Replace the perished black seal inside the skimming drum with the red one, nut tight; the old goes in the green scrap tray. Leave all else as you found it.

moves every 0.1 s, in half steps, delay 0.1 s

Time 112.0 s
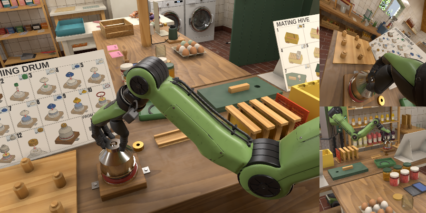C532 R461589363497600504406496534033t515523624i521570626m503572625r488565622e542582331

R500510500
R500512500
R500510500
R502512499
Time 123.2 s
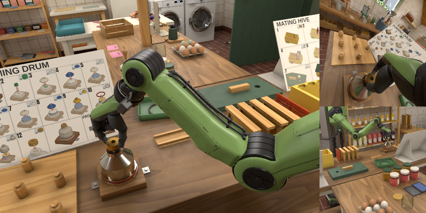C532 R461587364500600500408500540018t515523624i515568625m506545563r490543556e540579333

hold
R500504500t501510498i501491498
Rt500502500i500498500
Rt500499500i500501500
Rt500497500i500502500
Rt500497500i500503500
R500500500t500496500i500504500m500500501r500500501
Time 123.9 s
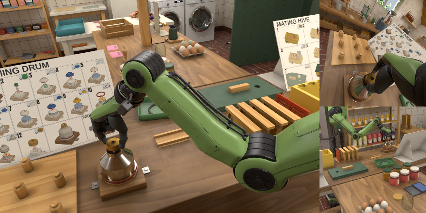C532 R461587364500600500408500540022t515521624i515571625m506545563r490543556e540579333

Ri500504500m500499505r500499505
Ri500503500m500498507r500497506
Rm500499507r500498507
Rm500500506r500499505
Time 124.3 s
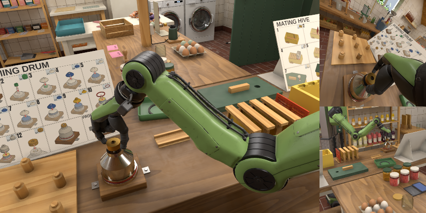C532 R461587364500600500408500540026t515518624i515575625m506543569r490540561e540579333

hold
Rr500500502
hold
Rm500500501
hold
R507498501
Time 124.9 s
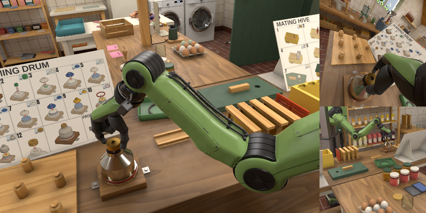C532 R461587364500600500408500540027t515518624i515576625m506543574r490540566e540579333

R529496502500506500500
R547496506500510500500
R546498504500508500500
R536500498
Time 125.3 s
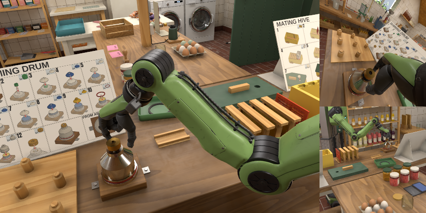C532 R468587365500600500410500544030t515518624i514583625m506543574r490540566e544583334

R527500487i501491500
R519500478499496498500i502490500
R507500468499492498500i503489500
R496500461499488498500i503490499
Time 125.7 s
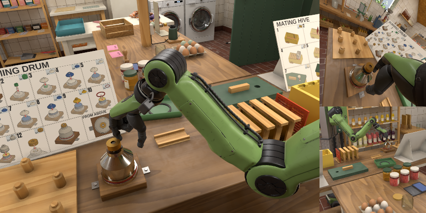C532 R473587363500600500410500543027t515517624i514576625m506543574r490540566e547585333

R483500457500484500500i503494499
R471502461500484500500i502502500
R467504477499488498500i500505501
R470502496i500505501
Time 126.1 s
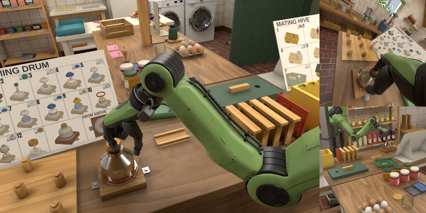C532 R467587356501600500406501534024t515518624i517571625m506543574r490540566e544584329

R475500512500500500500i499505501
R481498522501504502500i498506501
R493500529501510502500i498505500
R507500537500514500500i497506500
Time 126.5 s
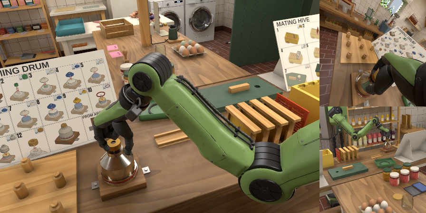C532 R464587358500600500407500536027t515518624i517576626m506543574r490540566e541582330

R521500541500514500500
R529500534500512500500i497496500
R533500518500510500500i498492500
R531500501i500490500
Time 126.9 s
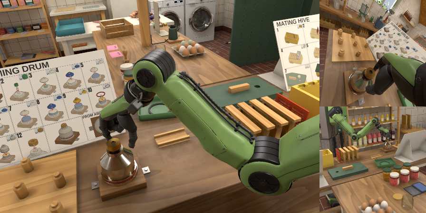C532 R468587365500600500410500544031t515517624i513583626m506543574r490540566e544583334

R525500488i501490499
R519502480500496500500i502489499
R508502470499492498500i502489499
R496500461499488498500i502491499
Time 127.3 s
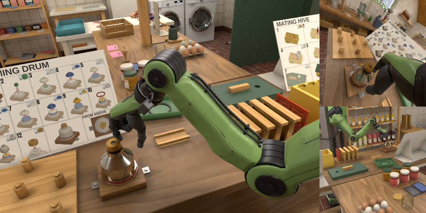C532 R472587363500600500410500543026t515517624i514574625m506543574r490540566e547585333

R482500455500484500500i502495500
R472502463500484500500i501502501
R469504478499488498500i500505501
R473502497i500506501
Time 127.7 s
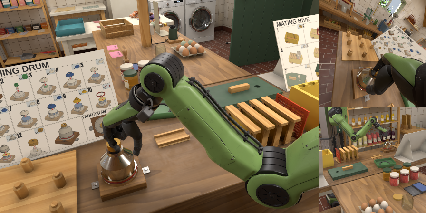C532 R468587356501600500406500534023t515518624i516569625m506543574r490540566e543584329

R476500511500500500500i499507501
R482498521501506502500i499507501
R493500532501510502500i499508501
R506500540500512500500i498508500
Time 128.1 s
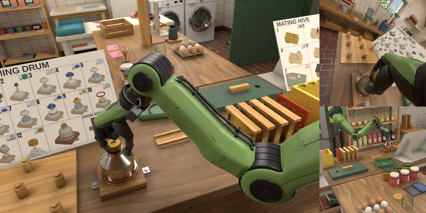C532 R464587358500600500407500536027t515518624i517575626m506543574r490540566e541582330

R519502542500514500500i498505500
R529502534500514500500i498498500
R533500518500510500500i498493500
R531500501500506500500i498490499
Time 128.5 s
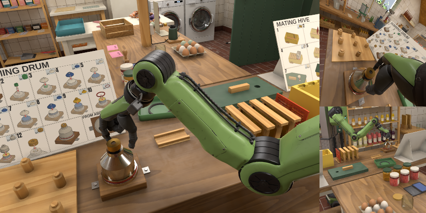C532 R468587365500600500410500544031t515517624i514585626m506543574r490540566e544583334

R525500488500502500500i500490499
R520500479500496500500i501489499
R511500471499492498500i502489499
R498500460499488498500i502489499
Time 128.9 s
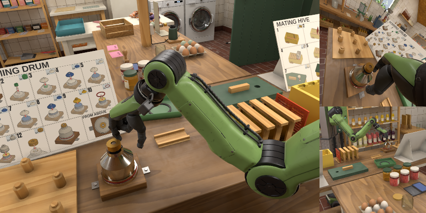C532 R473587364500600500410500543028t515517624i513577625m506543574r490540566e547585333

R482500453500484500500i502492500
R471500461500484500500i501500501
R468504479499488498500i500504501
R473502497i500505501
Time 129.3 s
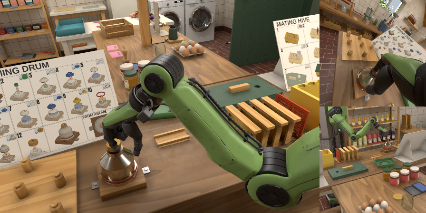C532 R468587356501600500406501534023t515518624i516569625m506543574r490540566e544584329

R476500511500500500500i499507501
R482498521501506502500i499508501
R494500533501510502500i498509501
R505502536500512500500i498507500
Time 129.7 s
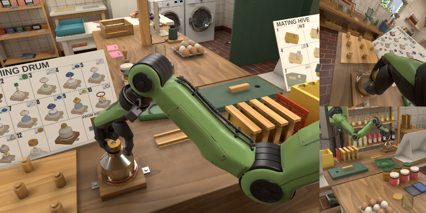C532 R464587359500600500407500536027t515518624i516577626m506543574r490540566e542582330

R509502527i498503500
R511500515500504500500i498497500
R507500505i498494500
R504500500i499491499
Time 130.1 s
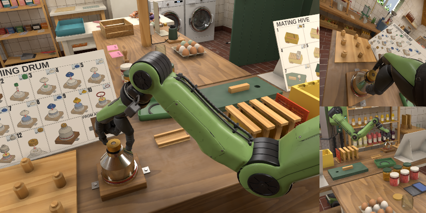C532 R465587362500600500408500539032t515517624i514585626m506543574r490540566e542582332

Ri500489499
Ri501488499
Ri501487499
Ri501486499
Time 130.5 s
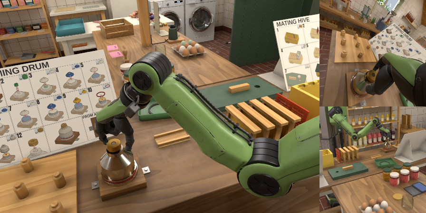C532 R464588362500600500408500539031t515517624i514583625m506543574r490540566e542582332

R513498507500504500500i501485499
R520500516500508500500i501484499
R530500517500510500500i501483498
R535500510499508498500i502482498
R534500495i503482498
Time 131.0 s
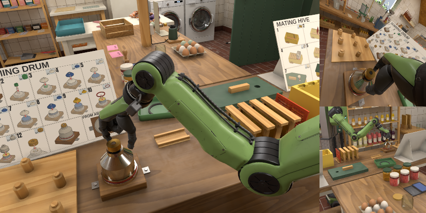C532 R467588365500600500410500544029t515517624i513580625m506543574r490540566e545583334

R526500481500498500500i503484498
R515500469500494500500
R504500466500490500500i501499500
R492500470500488500500i499510502
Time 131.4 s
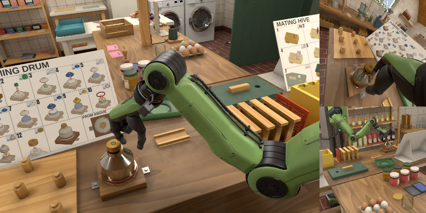C532 R472588361500600500409500541021t515518624i516563623m506543574r490540566e547585331

R484500472500486500500i499512502
R476502477499488498500i498512502
R470502487499492498500i499512501
R468502504i499512501
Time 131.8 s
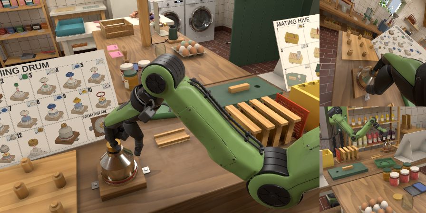C532 R469588356501600500406501534024t515518624i516570625m506543574r490540566e543584328

R474500519500502500500i499511500
R486500528501508502500i499505500
R501500534501512502500
R514500533500514500500i498499500
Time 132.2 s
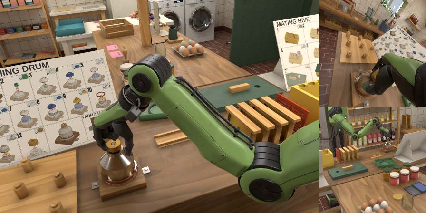C532 R464588360500600500407500537031t515517624i515584626m506543574r490540566e542582331

R522500531500514500500i499495500
R527500524500512500500i499492500
R531500510500508500500i500490500
R530500497i501488499
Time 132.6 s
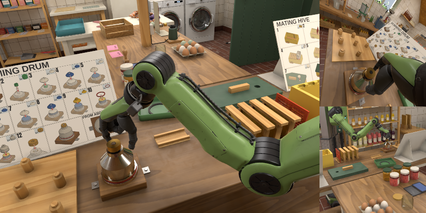C532 R468588365500600500410500544031t515517624i513583626m506543574r490540566e545583334

R525502484500498500500i501489499
R515500473500494500500i502488499
R504500463499490498500
R490500458499486498500i502492500
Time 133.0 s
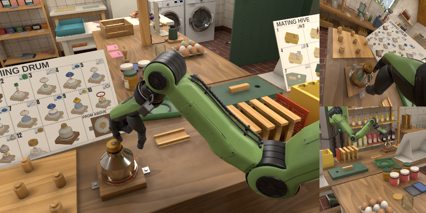C532 R473588363500600500410500543026t515517624i514574625m506543574r490540566e547585332

R476502458500484500500i501499501
R470504471500486500500i501504501
R471502489i500506501
R473500506i500507501
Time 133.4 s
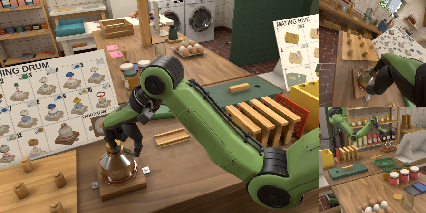C532 R468588356500600500406500534023t515518624i516569625m506543574r490540566e544584328

R477500515500502500500i499507501
R485500527500506500500i499508501
R499502535500510500500i498508500
R509502532500510500500i498506500
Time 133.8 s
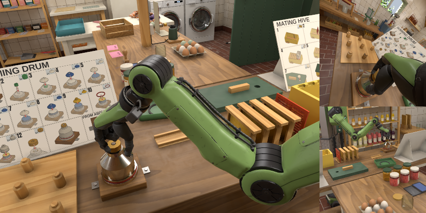C532 R464588359500600500407500536027t515518624i517576626m506543574r490540566e542582331

hold
R509500511i498496499
Ri498493499
R504500503i498491499
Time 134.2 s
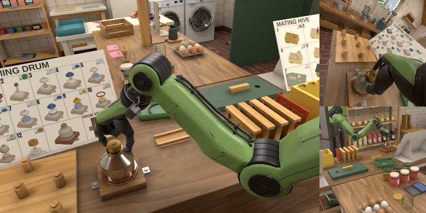C532 R465588362500600500408500539031t515517624i515584625m506543574r490540566e542582332

Ri499489500
Ri500488500
Ri501487499
Ri501486499
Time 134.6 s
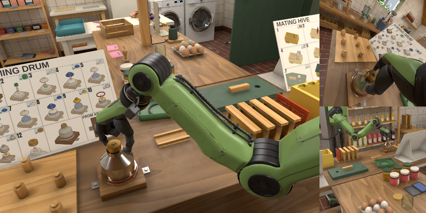C532 R464588362500600500408500539031t515517624i514583625m506543574r490540566e542582332

R515498506500504500500i501485499
R524498514500508500500i502484499
R519498526500512500500i502483498
R503498533499510498500i502481498
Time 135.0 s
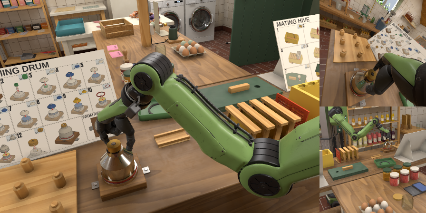C532 R466588364500600500409500542030t515517624i514583626m506543574r490540566e543582334

R472498523500504500500i502483498
R446500505500494500500
R445502483500488500500i500505501
R460500470500484500500i499511501
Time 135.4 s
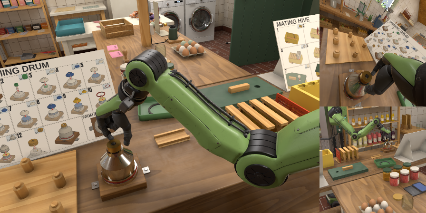C532 R458588367501600500409501541028t511511624i516565624m506543574r490540566e538577335

R485500460501486502500t505507500i499510501
R504500459501488502500t508512500i500506500
R531500473500498500500t506513500i500502501
R556500494500506500500t502505500
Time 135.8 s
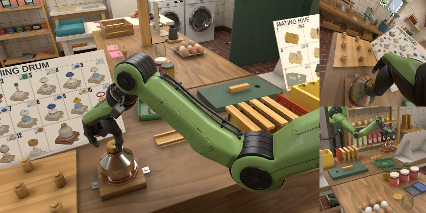C532 R457588360500600500406500533027t516517624i515575625m506543574r490540566e538579331

R557500516500514500500t499500500
R542500529500516500500t498498500
R516502541499516498500t499498500i499492499
R500502546499514498500i498486499
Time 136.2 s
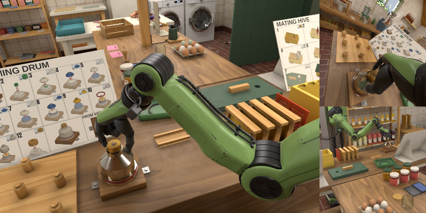C532 R466588363500600500409499541031t515519624i516587626m506543574r490540566e543582333

R474500531500504500500i500487499
R445498508500494500500i500496499
R442500482500486500500i500501500
R459500468500484500500i500503500
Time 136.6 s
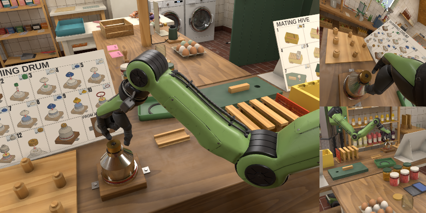C532 R459588367501600500409501542029t513514624i515573625m506543574r490540566e538577335

R485500460501486502500
R504500459501490502500t507512500
R530502472500496500500t505513500
R555502492500506500500t501505500
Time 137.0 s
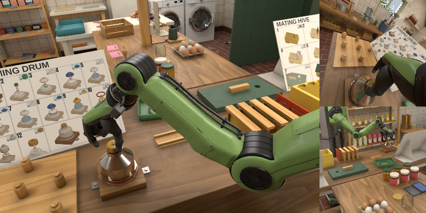C532 R459588359500600500406500534026t516519624i515576625m506543574r490540566e539579330

R558500518500514500500t499499500
R541500532500516500500
R516500541499516498500i499492500
R500500544499514498500i499486500
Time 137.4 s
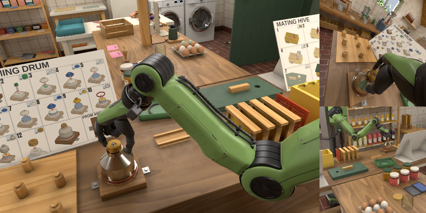C532 R466588363500600500409499541032t515518624i515587625m506543574r490540566e543582333

R473500529499504498500i500487500
R445498508500494500500i500496500
R442500482500486500500i500501500
R459500468500484500500i500503500
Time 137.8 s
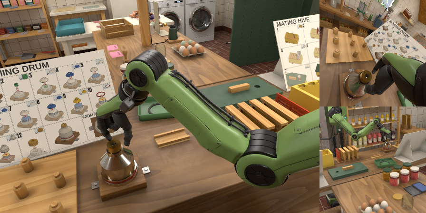C532 R459588367501600500409501542029t513514624i515573625m506543574r490540566e538577335

R485500460501486502500
R502500460501490502500t507512500
R531502473t505513500
R556500494500506500500t502505500
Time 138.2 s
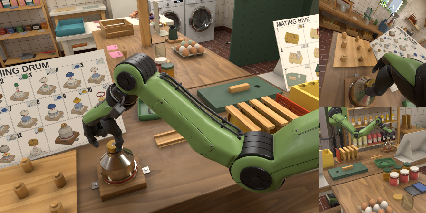C532 R458588359500600500406500534026t516519624i515576625m506543574r490540566e539579331

R560500517500514500500t499499500
R540500530500516500500
R516502541499516498500
R500502544499514498500i499486499
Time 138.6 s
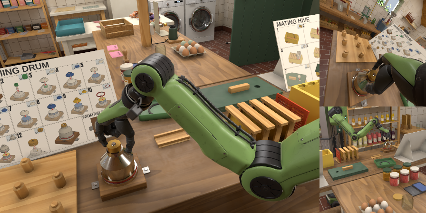C532 R466588364500600500410500543031t515518624i515585626m506543574r490540566e543582333

R473500529500504500500i500487499
R445498508500494500500i500496500
R442500482500486500500i500501500
R457500469500484500500i500503500
